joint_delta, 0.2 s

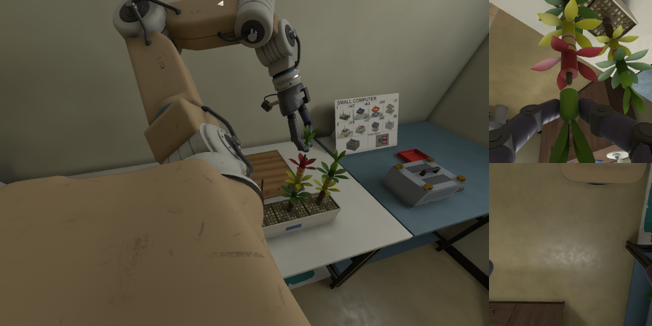R joints 126 22 -103 103 -84 32 80, 367 -181 307, 0 0 -100, 0 100 0, 126, tips 0 -74 146, 0 74 147. L joints 38 122 -17 127 -57 43 -5, 278 409 359, 33 -37 -87, 75 67 0, 8, tips 0 12 145, 0 -13 146. Torso joints 516. Base. Head 77 40. Camera 39 84 615, 17 74 -65, 97 -23 0

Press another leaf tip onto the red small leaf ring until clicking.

R500501501502500500501500t500500500i500500500 L503497499501502498502492t500489495i500518492 B500500500 E500500
